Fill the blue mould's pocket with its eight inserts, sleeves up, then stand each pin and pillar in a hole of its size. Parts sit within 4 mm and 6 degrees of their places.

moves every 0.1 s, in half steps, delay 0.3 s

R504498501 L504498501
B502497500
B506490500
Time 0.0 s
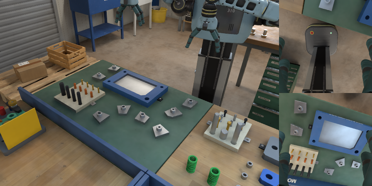C535 R490593543500600500593500464112t519434631i519566631m481566631r481434631e510550616 L573603490500600500407500536112t519566631i519434631m481434631r481566631e647567481

B513480500
L494502500 B519469501
B525460501
B529453501
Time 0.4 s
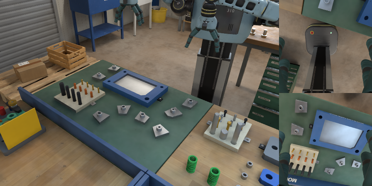C535 R488592542500600500593500464112t519434631i519566631m481566631r481434631e508550616 L572603489500600500407500536112t519566631i519434631m481434631r481566631e645567480

R494502503 B533449501
B534446501
B535445501
B534445501
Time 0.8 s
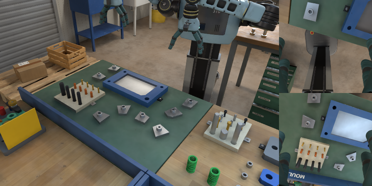C535 R467593538500600500593500464112t519434631i519566631m481566631r481434631e490550612 L550603485500600500407500536112t519566631i519434631m481434631r481566631e627567477

B532448501
B529453501
B525461501
B519469500
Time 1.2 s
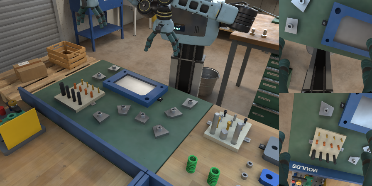C535 R440593532501600500594500465112t519434631i519566631m481566631r481434631e463550606 L523603479500600500406500535112t519566631i519434631m481434631r481566631e600567471

B513479500
B507489500
hold
hold
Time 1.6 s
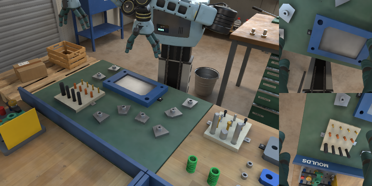C535 R421593528501600500594499465112t519434631i519566631m481566631r481434631e443550602 L505603475501600500406500535112t519566631i519434631m481434631r481566631e581567467

hold
hold
hold
hold
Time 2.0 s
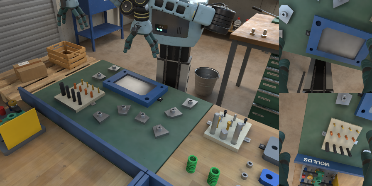C535 R421592528500600500594500465112t519434631i519566631m481566631r481434631e440550602 L504603475500600500406500535112t519566631i519434631m481434631r481566631e578567467

hold
hold
hold
Re477532498
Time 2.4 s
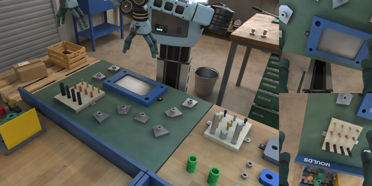C535 R419593528501600500594499465112t519434631i519566631m481566631r481434631e439550601 L503603475500600500406500535112t519566631i519434631m481434631r481566631e577567467

Re459564495
Re449586488
Re451588479
Re455588472
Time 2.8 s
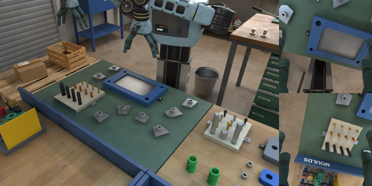C535 R420593528500600500594500465112t519434631i519566631m481566631r481434631e439551601 L504603475500600500406500535112t519566631i519434631m481434631r481566631e577567467

Re465572473
hold
hold
R503500503
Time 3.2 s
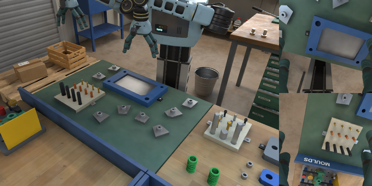C535 R420593528501600500594499465112t519434631i519566631m481566631r481434631e430566599 L503603475500600500406500535112t519566631i519434631m481434631r481566631e577567467

hold
hold
R503502503t500501500i500499500m500499500r500501500 L504500498
R503518503t500512500i500488500m500488500r500512500 L518502489500504500500e517494496
R504542501e517478523 L537504474500506500500e538488491
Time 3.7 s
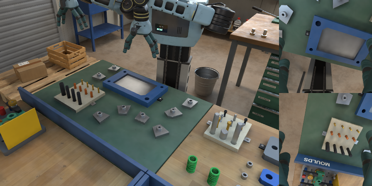C535 R420593528500600500594500465112t519434631i519566631m481566631r481434631e428571596 L504603475500600500406500535112t519566631i519434631m481434631r481566631e578567467

R504578501t500511500i500489500m500489500r500511500e524472533 L570508448500514500500e570496480
R504606501t500510499i500490499m500490499r500510499e526472534 L600514424500518500500
R504626501t500511500i500489500m500489500r500511500 L622522406500524500500
R504632501t500511500i500489500m500489500r500511500 L629530398500524500500
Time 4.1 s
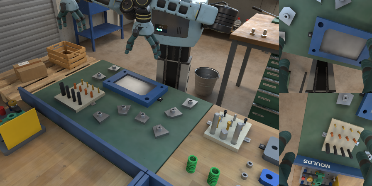C535 R420598528501600500594500465095t519445631i519556632m481556632r481444632e429570598 L507604472500600500407500538112t519566631i519434631m481434631r481566631e580566466

R503624503t500512500i500489500m500489500r500511500 L631536395500526500500
R504606501t500512500i500489500m500489500r500511500 L630542397499526499500
R517570494499502501500t500512500i500489500m500489500r500511500 L631544395499526499500
R535536480499504501500t500512500i500489500m500489500r500511500 L631544395499526499500
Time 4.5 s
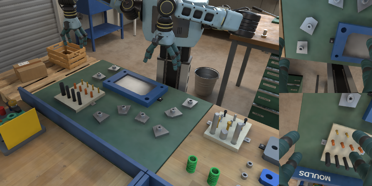C535 R420620528501600500594499465071t519457631i519545631m481545631r481455631e432566603 L528608456499600500413499550112t519566631i519434631m481434631r481566631e600569462

R565510459499508501500t500512500i500488500m500488500r500512500 L633540394499526499500
R592500441500512500500t500505500i500488500m500488500r500512500 L633536394499526499500e572518522
R613498427500516500500t500505500i500494500m500494500r500506500 L630530397499526499500e560512523
R623500420500516500500t500501500 L622524403499524499500e543506518
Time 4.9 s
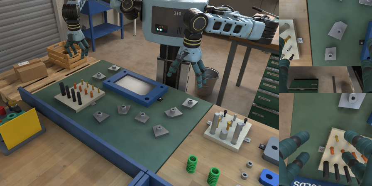C535 R423632526500600500593500463045t519472631i519532632m481532632r481468631e432567602 L551616438499600500423499563112t519566631i519434631m481434631r481566631e620576464

R625500417499516499500t500508498i500491497m500491497r500509497e469652360 L596516422499518499500
R625500417499518499500t500501499i500498499m500498499r500502499e489630343 L568510446499512499500
R628498417499518499500t500499500m500498500r500502500e505580341 L537504472
R630498418500516500500t500497501i500502501e515534342 L518500489499504499500
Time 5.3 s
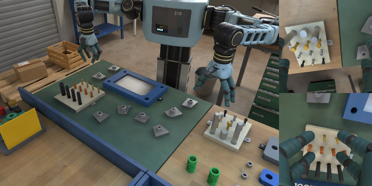C535 R443632513500600501590500455031t519477631i519524632m481524632r481475632e424583589 L573621421499600501433499575112t519566631i519434631m481434631r481566631e631579468

R630498418499516499500i500501501m500501501e522498352 L507498498
R628498420499516499500e532472356
R627504418499516499500e542460362
R627512418499516499500e554460370
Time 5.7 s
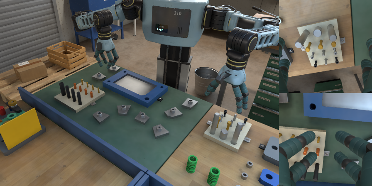C535 R466632498500600501584500446028t519478631i519522631m481522631r481478631e424600562 L580622415500600500437500577112t519566631i519434631m481434631r481566631e633579469

R627534418499518499500e570482380
R625558420499518499500e582502390
R625574420497516497500
R625580420497516497500
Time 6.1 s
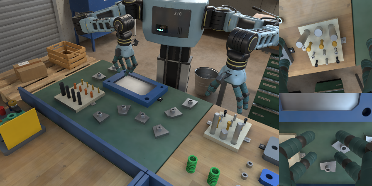C535 R488633484499600501579501438028t519478631i519522631m481522631r481478631e432595536 L580622415500600500437500578112t519566631i519434631m481434631r481566631e633579469

R627578418497516497500
R627576418497518497500
R623568423497516497500
R613556427496516496500
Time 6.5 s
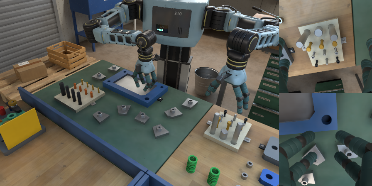C535 R511646470499600501572502430028t519478631i519522631m481522631r481478631e448597518 L580622415500600500437500578112t519566631i519434631m481434631r481566631e634579469

R590540444496512496500
R561526461497508497500
R529514480497504497500
R510506493
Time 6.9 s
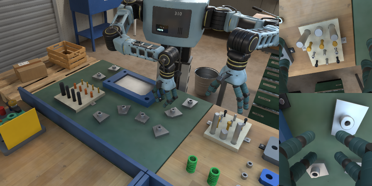C535 R533657456499600501564502424028t519478631i519522631m481522631r481478631e472601507 L580622415500600500437500578112t519566631i519434631m481434631r481566631e634579469

hold
hold
hold
hold
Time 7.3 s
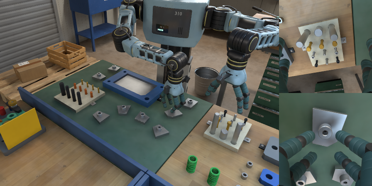C535 R539659452500600500563501422028t519478631i519522631m481522631r481478631e483602505 L580622415500600500437500578112t519566631i519434631m481434631r481566631e633579469

hold
L499498504
R497498506 L497496506
hold
hold
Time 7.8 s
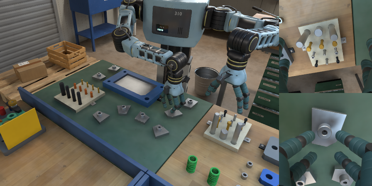C535 R539660452500600500563500422028t519478631i519522631m481522631r481478631e483602505 L580622415500600500437500578112t519566631i519434631m481434631r481566631e633579469

hold
R496510502
R494520500
R494532500
R496534502
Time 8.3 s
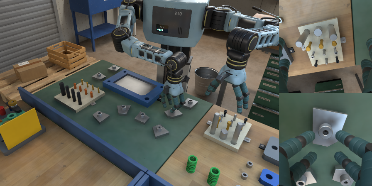C535 R539659452500600500562500422028t519478631i519522631m481522631r481478631e482602505 L580622415500600500437500578112t519566631i519434631m481434631r481566631e634579469

R499526501
R499512501
hold
hold
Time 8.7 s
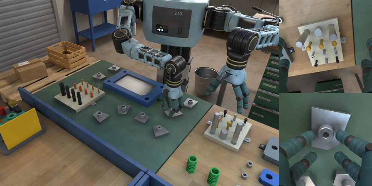C535 R538664452500600500562500422028t519478631i519522631m481522631r481478631e483604505 L580622415500600500437500578112t519566631i519434631m481434631r481566631e634579469

Rt500505500i500495500m500494500r500505500
hold
Rt500505500i500495500r500505500
Ri500495500m500494500r500505500
Rt500503499i500495499m500496499r500504499
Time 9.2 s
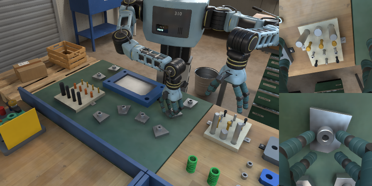C535 R538666452500600500563500422027t519479631i519521631m481521631r481479631e483605506 L580622415500600500437500578112t519566631i519434631m481434631r481566631e634579469

Rt500509497i500487495m500488495r500511495
Rt500514494i500479490m500482491r500518491
Rt500515494i500477489m500482491r500518491
Rt500516493i500476489m500487493r500514493
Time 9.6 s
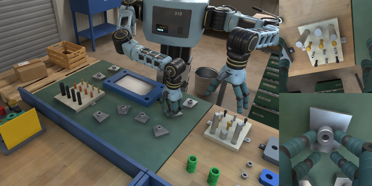C535 R538666452500600500563500422020t519482631i519518632m481514631r481485631e483605506 L580622415500600500437500578112t519566631i519434631m481434631r481566631e634579469

Rt500516494r500512495
hold
R499492504t500515494
R497484506
R491470513500498500500e484482496
R481456523500492500500 L499498504
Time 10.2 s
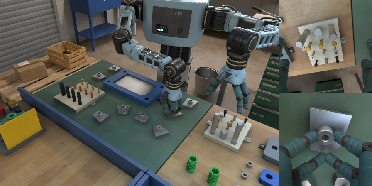C535 R538666452500600500563500422017t519483631i519517631m481505627r481494627e483605506 L580622415500600500437500578112t519566631i519434631m481434631r481566631e634579469

R462454544500484500500
R443456565500476500500
R426468584500468500500
R416480594500462500500
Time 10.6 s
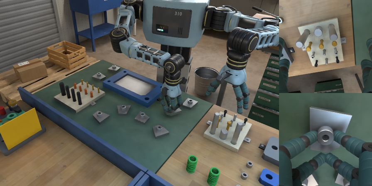C535 R536661454500600500565500424017t519483631i519517631m481505627r481494627e480603505 L580622415500600500437500578112t519566631i519434631m481434631r481566631e634579469

R412490601503460500500
R414494603503460500500
R419496597503464500500e409492566
R429498587503466500500
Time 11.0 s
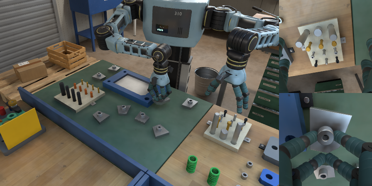C535 R523657468500600498578499438017t519483631i519517631m481505627r481494627e462602511 L580622415500600500437500578112t519566631i519434631m481434631r481566631e634579469

R445498566504474501500
R462500547504482501500
R480500525
hold
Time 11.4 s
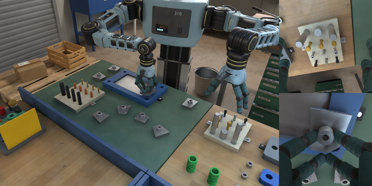C535 R509656483500600499590499456017t519483631i519517631m481505627r481494627e445602522 L580622415500600500437500578112t519566631i519434631m481434631r481566631e634579469

hold
hold
hold
hold
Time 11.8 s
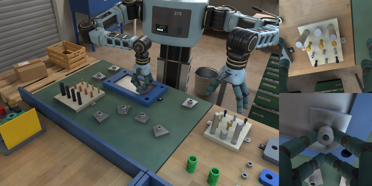C535 R505657487500600500592500461017t519483631i519517631m481505627r481494627e440601527 L580622415500600500437500578112t519566631i519434631m481434631r481566631e634579469

R497498503500500497500
R497500503498500496500
R497506503
R499508501
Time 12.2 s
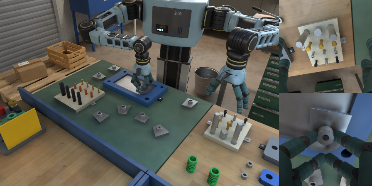C535 R505657487500600500592500461017t519483631i519517631m481505627r481494627e440601527 L580622415500600500437500578112t519566631i519434631m481434631r481566631e634579469

R499510501
R500510500
R500510500
R501510499
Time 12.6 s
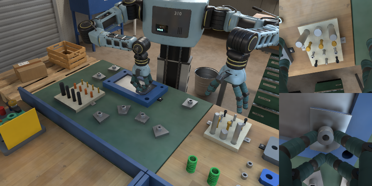C535 R505658487501600500592499461017t519483631i519517631m481505627r481494627e439602528 L580622415500600500437500578112t519566631i519434631m481434631r481566631e634579469

R501508499
R500506500
hold
hold
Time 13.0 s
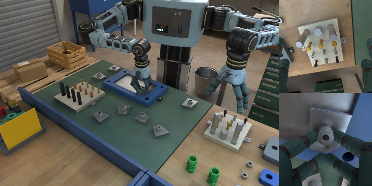C535 R505661487501600500592499461017t519483631i519517631m481505627r481494627e440603528 L580622415500600500437500578112t519566631i519434631m481434631r481566631e634579469

hold
Rt500508497i500486495m500493497r500506497
R499494504t500501500i500499500m500499500r500501500
R499482504t500498500i500502500m500502500r500498500
R500470503t500496500i500504500m500504500r500496500
R500470500t500495500i500504499m500504500r500496500
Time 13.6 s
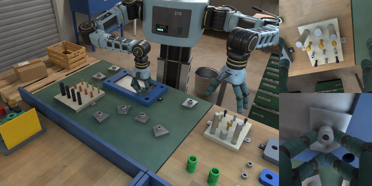C535 R505661487501600500592499461018t519483631i519517631m481506627r481494628e440603528 L580622415500600500437500578112t519566631i519434631m481434631r481566631e634579469

R500482494500502500500t500497500i500502500m500507501r500492501
R497492473500508500500i500501500m500509502r500491502
R493498445500516500500m500509502r500491502
R492498411500526500500m500508502r500493502
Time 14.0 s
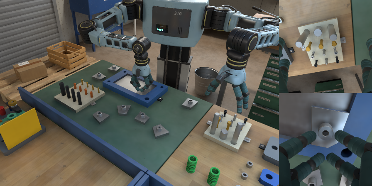C535 R505657486501600499592498461027t519479631i519521631m481510628r481490628e440602528 L580622416500600500437500578112t519566631i519434631m481434631r481566631e634579469

R491498386500532500500r500495502
R492498370500536503500m500504501e563488441
R489498367500538503500
R490498374497536503500r500499500
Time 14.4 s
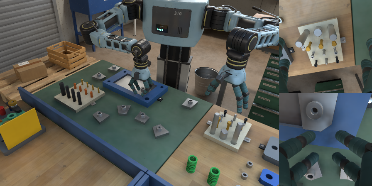C535 R505657475501600500587499451027t519478631i519522631m481519630r481481630e443602524 L580622416500600500437500578112t519566631i519434631m481434631r481566631e634579469

R493502390496532502500r500499500
R494518421496524502500
R494536451496516502500
R496546478
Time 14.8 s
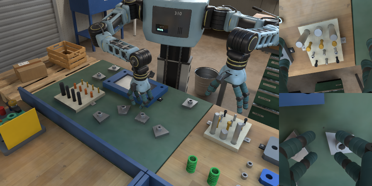C535 R503657452500600501575501433027t519478631i519522631m481521631r481479631e455600514 L580622415500600500437500578112t519566631i519434631m481434631r481566631e634579469

R497544492
R499530501
hold
hold
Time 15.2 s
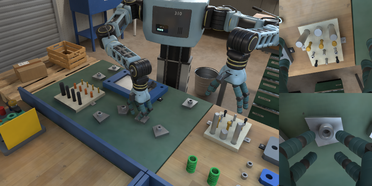C535 R503663443500600501568501427027t519478631i519522631m481522631r481478631e464601509 L580622415500600500437500578112t519566631i519434631m481434631r481566631e634579469

hold
Rt500504500i500494500m500496500r500505500
hold
Rt500504500i500494500r500505500
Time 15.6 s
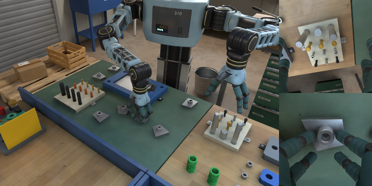C535 R503666443499600500568500427027t519478631i519522631m481522631r481478631e465603510 L580622415500600500437500578112t519566631i519434631m481434631r481566631e634579469

Rt500504500i500499499m500496500r500505500
Rt500499500i500500499m500496500r500505500
Rt500499500
Rt500501500i500498500r500501500
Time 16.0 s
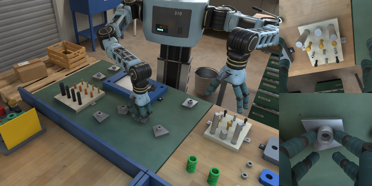C535 R503666443499600500568500427021t519481631i519518632m481518631r481483631e465603510 L580622415500600500437500578112t519566631i519434631m481434631r481566631e634579469

Rt500507498i500490497m500494498r500508497
Rt500513496i500481493m500486494r500515493
Rt500516493i500476489m500481490r500520489
Rt500515494m500485493r500515492
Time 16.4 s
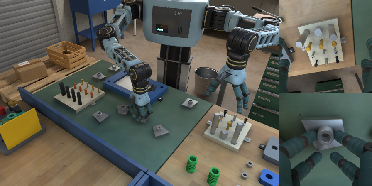C535 R503666443499600500568500427021t519481631i519519631m481515631r481487631e465603510 L580622415500600500437500578112t519566631i519434631m481434631r481566631e634579469

Rt500515494i500476490m500487494r500513494
R499496501i500476489r500512494
R499482504
R500464506500498500500
R504438522501484499500
R512420543501468499500e465466509
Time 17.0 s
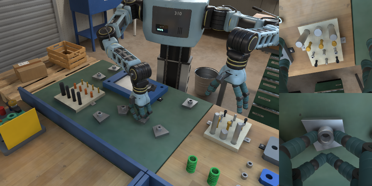C535 R503666443499600500568500427017t519484630i519517631m481507628r481496627e465603510 L580622415500600500437500578112t519566631i519434631m481434631r481566631e634579469

R520430578500442500500e448474521
R530454609500418500500e443486529
R538478636501398499500e442498536
R542490653503388500500e446500538
